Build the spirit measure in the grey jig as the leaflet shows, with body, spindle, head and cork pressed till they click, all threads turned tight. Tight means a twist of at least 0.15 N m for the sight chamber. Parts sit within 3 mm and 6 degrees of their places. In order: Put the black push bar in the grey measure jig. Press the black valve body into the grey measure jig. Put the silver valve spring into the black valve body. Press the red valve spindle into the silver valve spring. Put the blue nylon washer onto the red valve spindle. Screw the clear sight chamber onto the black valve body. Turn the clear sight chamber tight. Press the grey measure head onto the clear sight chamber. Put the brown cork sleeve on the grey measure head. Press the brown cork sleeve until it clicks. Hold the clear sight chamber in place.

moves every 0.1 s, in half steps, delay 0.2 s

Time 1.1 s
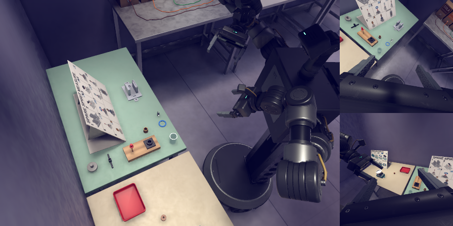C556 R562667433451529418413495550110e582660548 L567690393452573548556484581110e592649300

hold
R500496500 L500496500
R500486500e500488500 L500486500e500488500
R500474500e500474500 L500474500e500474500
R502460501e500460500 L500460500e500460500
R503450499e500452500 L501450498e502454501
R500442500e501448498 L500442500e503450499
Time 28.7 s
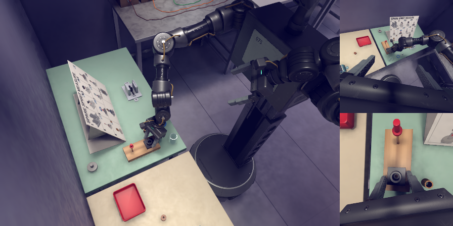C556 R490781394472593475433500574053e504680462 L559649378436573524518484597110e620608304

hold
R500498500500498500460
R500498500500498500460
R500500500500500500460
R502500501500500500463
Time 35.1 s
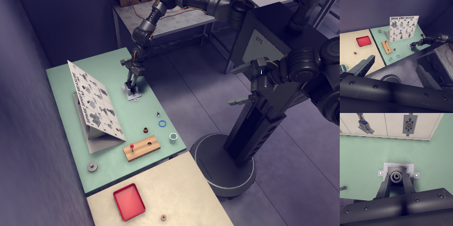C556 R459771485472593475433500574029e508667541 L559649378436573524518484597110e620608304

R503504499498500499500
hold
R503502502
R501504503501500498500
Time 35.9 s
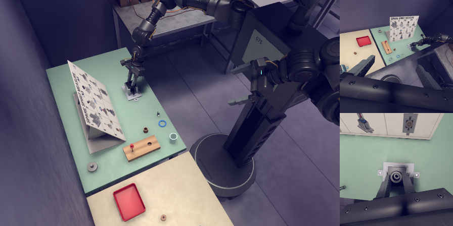C556 R459771486473593475432500574029e508667541 L559649378436573524518484597110e620608304

R498498496500500500500
R499498497499502502500
hold
R502500497499500502500
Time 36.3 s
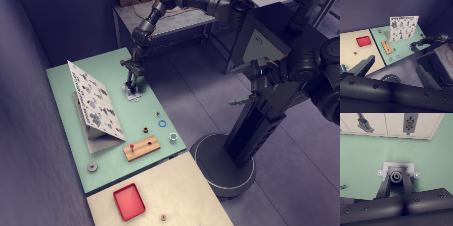C556 R459771485473593475432501573029e508667541 L559649378436573524518484597110e620608304

R503500499500498500500
hold
R502500501500500500500
R501500503500502500500
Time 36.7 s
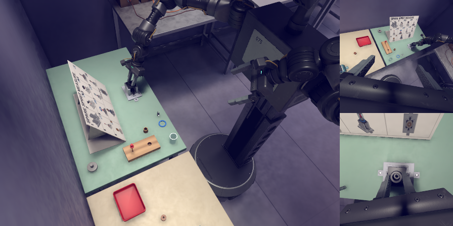C556 R459771485472593475432500574029e508667541 L559649378436573524518484597110e620608304

R499500502
R497500501500498500500
R498502499
R500504500500500500500
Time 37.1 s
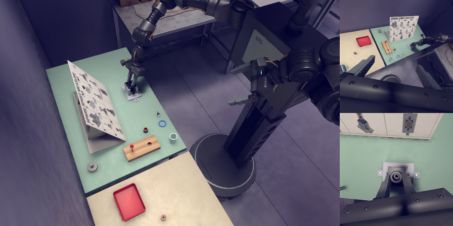C556 R459771486472593475433500574029e508667541 L559649378436573524518484597110e620608304

R501504498
hold
hold
R500510500
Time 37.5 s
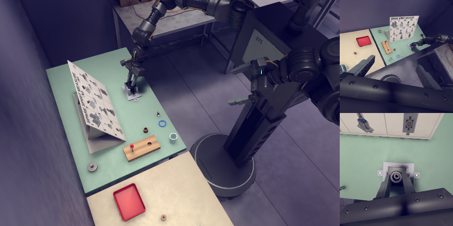C556 R459772485472593475432500574029e508667541 L559649378436573524518484597110e620608304

R500516500
R500524500
R500530500
hold
hold
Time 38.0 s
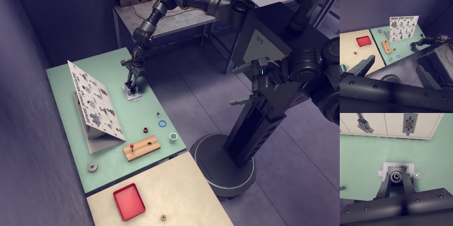C556 R459772485471592474433500574029e508668541 L560649378436573524518484597110e620608304

hold
R500520500
R500512500
R500504500
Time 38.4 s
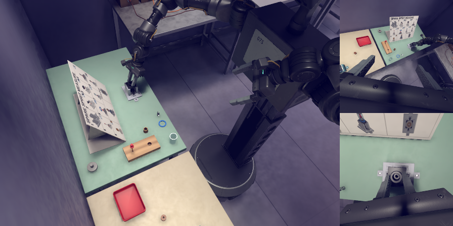C556 R459772485471592474433500574029e508668541 L560649378436573524518484597110e620608304

R500498500
R498496499
hold
hold
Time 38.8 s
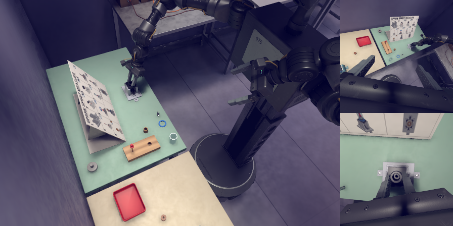C556 R459772485472593475433500574029e508668542 L559649378436573524518484597110e620608304

R499496497500500500513
hold
hold
hold
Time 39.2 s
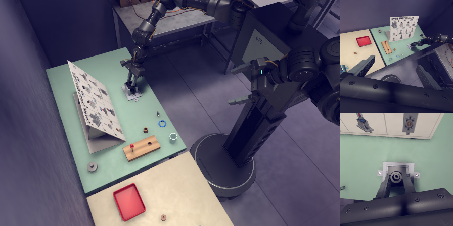C556 R459772485472593475433500574037e508668541 L559649378436573524518484597110e620608304

hold
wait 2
R500488500
R503472499500500500493
R509458489500498500500
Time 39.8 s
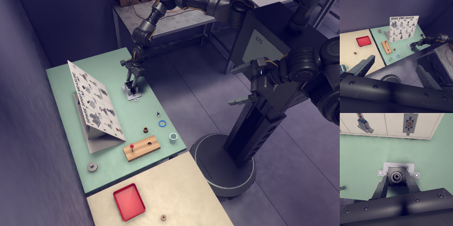C556 R459771485473593475433500574042e508667541 L559649378436573524518484597110e620608304

R522456476e500470504
R543470456501494498500
R558488440502492497500
R569506426502490497500
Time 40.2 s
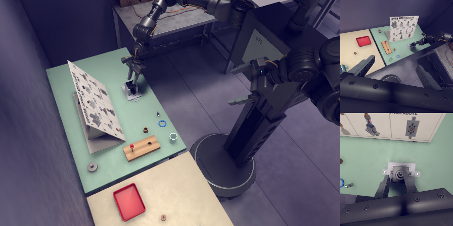C556 R462764483473593475432500573035e508663543 L559649378436573524518484597110e620608304

R574512422502490497500
R577516421503490495500
R576516423505490496500
R576516423504490498500e472510429
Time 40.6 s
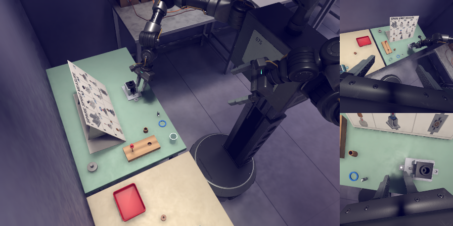C556 R476765468476594474427500568035e505663537 L559649378436573524518484597110e620608304

R577516421502490497500
R572514425502492497500
R565514433502492497500
R549510451
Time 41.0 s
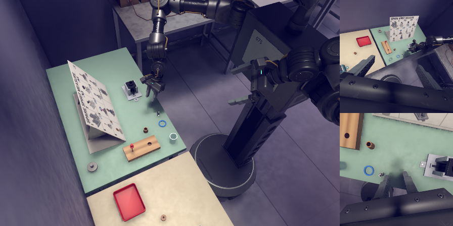C556 R491768453480595475423500563035e500666524 L559649378436573524518484597110e620608304

R533506467501494498500
R517502485
R506500494
hold
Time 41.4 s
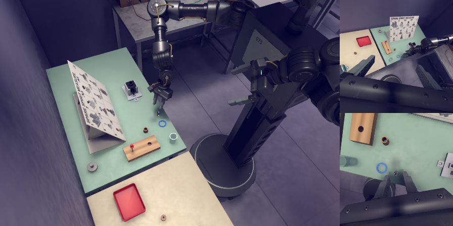C556 R500770444482595476420500560035e497669512 L559649377436573524518484597110e620608304

R500500500
hold
R500506500
R500518500
R501534498
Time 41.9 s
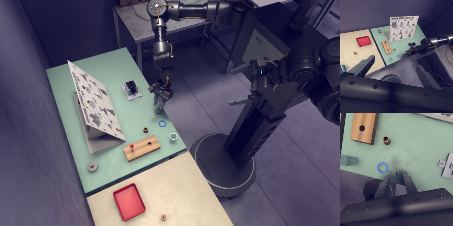C556 R500770444482595476420500560035e497669511 L559649378436573524518484597110e620608304

R503552499
R503558499e504534486
R502554501502500501500e504532486
R500540500
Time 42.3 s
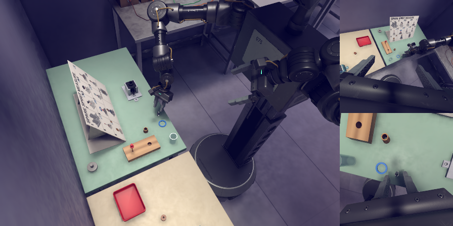C556 R500776443482595476420501560035e498674510 L559649378436573524518484597110e620608304

R500524500
R500510500
hold
hold
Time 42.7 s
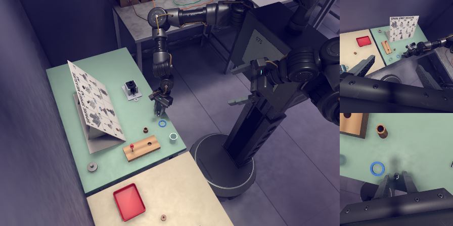C556 R501784443482596477420500560035e499679508 L559649378436573524518484597110e620608304

hold
R500500500500500500496
hold
R500500500500500500496
R502500501500500500496
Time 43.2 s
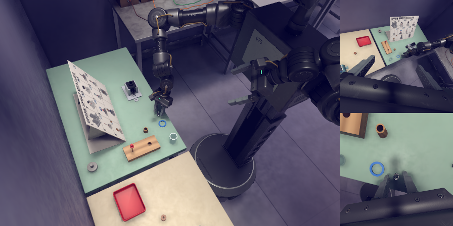C556 R501785443482595476420500560034e499679508 L559649378436573524518484597110e620608304

hold
R500500500500502500496
hold
R500500500500500500496
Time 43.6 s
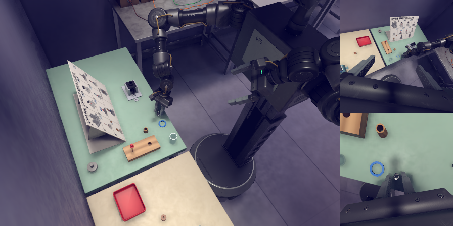C556 R501785443482595476420500560027e499679508 L559649378436573524518484597110e620608304

hold
R502500501500500500496
hold
R500500500500500500496
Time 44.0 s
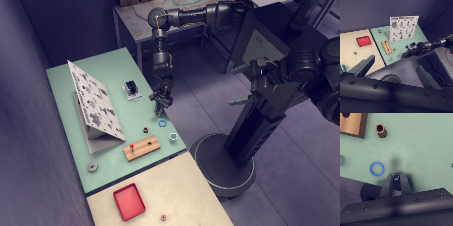C556 R501785443482595476420500560019e499680508 L559649378436573524518484597110e620608304

hold
R500500500500500500496
R499494502
R499482502
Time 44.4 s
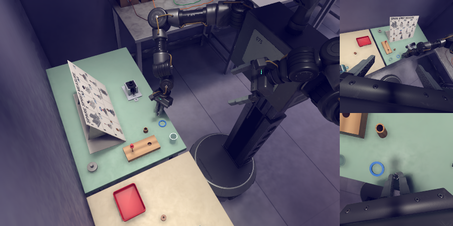C556 R501785443482595476420500560013e499680508 L559649378436573524518484597110e620608304

R490466508500504500500
R479452522500510500500
R462448540500518500500
R445450555500526500500
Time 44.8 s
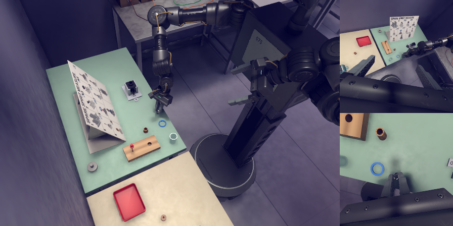C556 R499780444481595477421500562013e498677509 L559649378436573524518484597110e620608304

R435456567500532500500e507458555
R429460573500534500500
R428462575500536500500
R429462573500536500500
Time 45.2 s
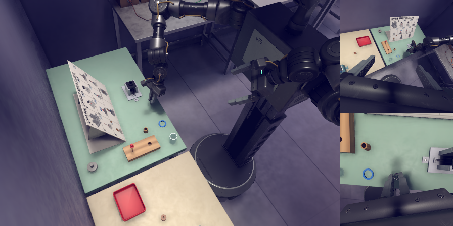C556 R488771456477595480434500575013e499669519 L559649378436573524518484597110e620608304

R429460573500534500500
R431460574500534500500
R431464574502534501500e512470534
R433468571502534501500
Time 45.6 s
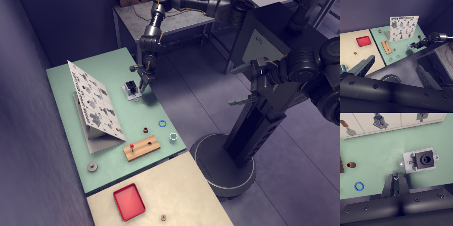C556 R474763470474595486454500589013e502664530 L559649378436573524518484597110e620608304

R442480560502528501500
R457498544500522500500
R474514526500512500500
R487520513500506500500
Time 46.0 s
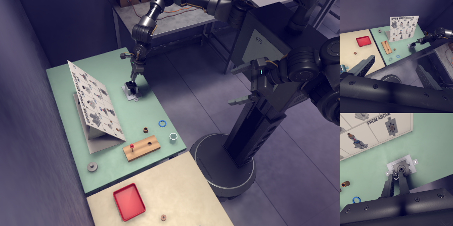C556 R461758483471595492474500596013e505659536 L559649378436573524518484597110e620608304

R497518505
hold
hold
R501498498
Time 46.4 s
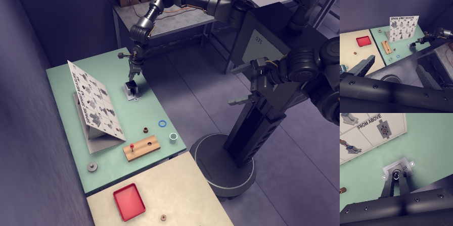C556 R459761486471595493478500598013e505661536 L559649378436573524518484597110e620608304

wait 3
R498504499
R498508499
R498514499
R498520499
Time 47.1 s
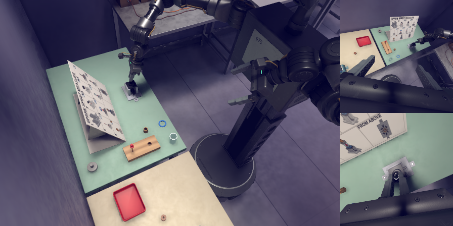C556 R459762486471595493478500597013e504661536 L559649378436573524518484597110e620608304

R500524500
R502526501502500501500
R500522500
R500516500
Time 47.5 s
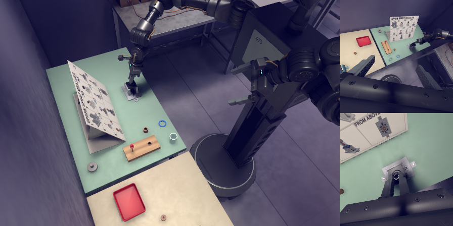C556 R459765485471596493478500597013e504663535 L559649378436573524518484597110e620608304

R500508500
hold
hold
hold
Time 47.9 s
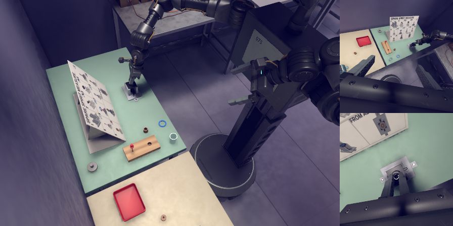C556 R459769486471595494478499597013e504665533 L559649378436573524518484597110e620608304

R501500498500500500511
hold
hold
hold
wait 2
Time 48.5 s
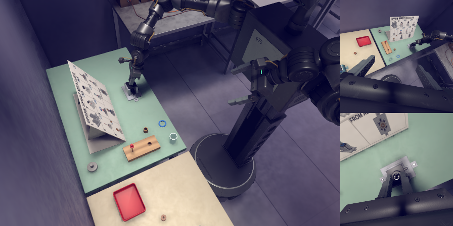C556 R459769485471595494478499597024e504666533 L559649378436573524518484597110e620608304

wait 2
R500486500
R502470497500500500514
R505454482499500497500
R509450460500498496500
R514460430502494494500
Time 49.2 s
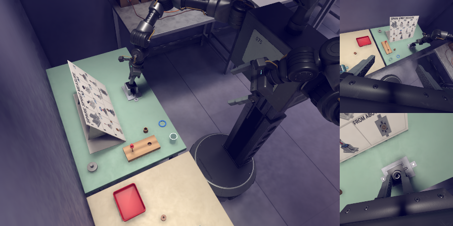C556 R459765485471595494478499597024e504664534 L559649378436573524518484597110e620608304

R520476410504494491500e470480428
R525488392503492488500
R525492388503492488500
R525494388502492489500
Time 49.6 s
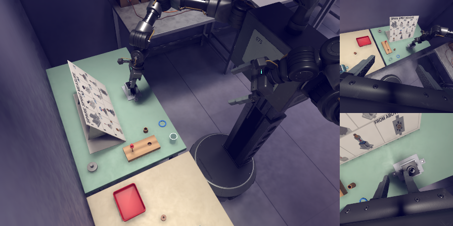C556 R462758471476597494474500597038e501660526 L559649378436573524518484597110e620608304

R527494389504492491500
R526492390504494491500
R526494390505494489500
R525494392502492489500e498494389
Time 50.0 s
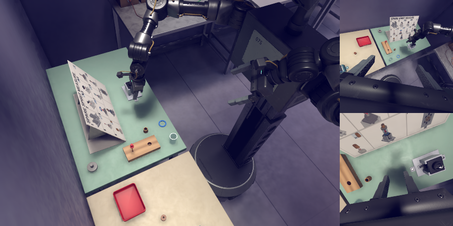C556 R468757449483598495469500595038e496660506 L559649378436573524518484597110e620608304

R524494401502492489500e504496398
R517494425502494494500
R513496451500498496500
R506500480501498498500
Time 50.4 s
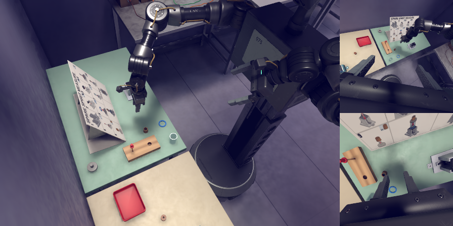C556 R472756428491599497465500594038e496659485 L559649377436573524518484597110e620608304

R502500494
hold
hold
hold
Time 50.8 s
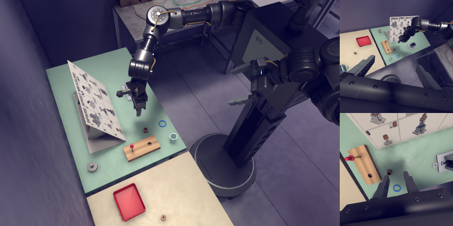C556 R474756424492600497463500593038e497660478 L559649378436573524518484597110e620608304

B503500505
B510500519
R499500497 B520501539
L495502492 B527501554
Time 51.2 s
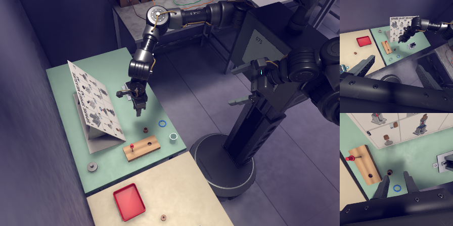C556 R473755423492600497463500593038e496660478 L559649377436573523517484597110e620608303

R496504488 B529502559
L499504487 B526502554
B520501541
B509500517
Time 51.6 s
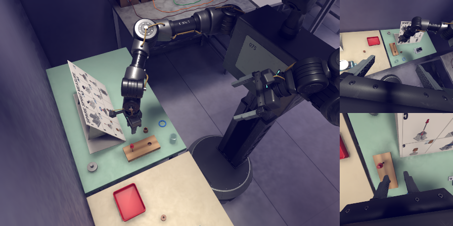C556 R468756393493600496450500586038e485660455 L560649360433573514503484599110e630608298

R503494514 L505494518
R500496514
L498498511
hold
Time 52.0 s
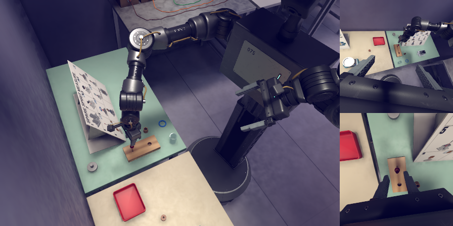C556 R469756383492600496445499584038e480660440 L562649355432573510498484599110e637608295

hold
hold
hold
hold
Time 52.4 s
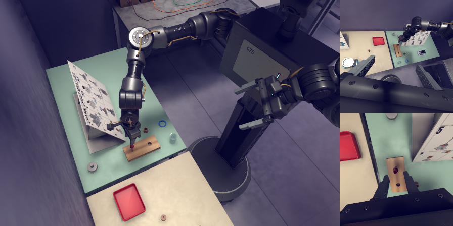C556 R468756383493600496445500584038e480660441 L561649355433573511498484599110e636608295

hold
hold
R500512496
R504524493
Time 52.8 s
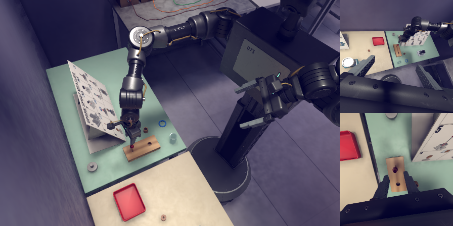C556 R468755384493600495446500584038e480660441 L562649356433573510498484599110e636608295

R506544494
R504554498
R503558499
R498546499
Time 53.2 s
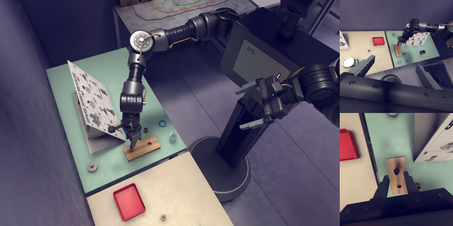C556 R469762383493600496445500584038e481663440 L562649355433573510498484599110e636608295

R498532499
R500518500
R502506501
hold
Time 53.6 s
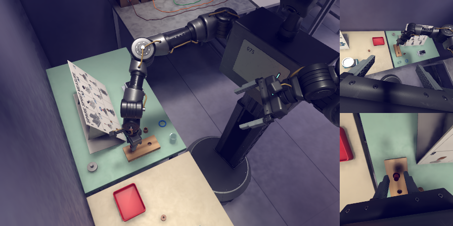C556 R469770383493600496445500584038e483669438 L561649356433573510498484599110e636608295

hold
R500500500
hold
R500500500500500500461
R500500500
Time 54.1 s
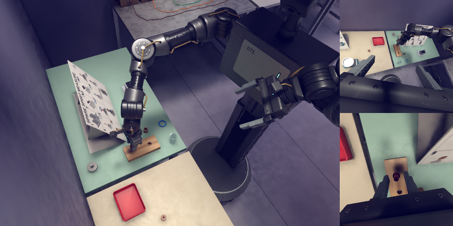C556 R469771383493600495446500584038e483670438 L561649356433573510498484599110e636608295

hold
hold
hold
hold
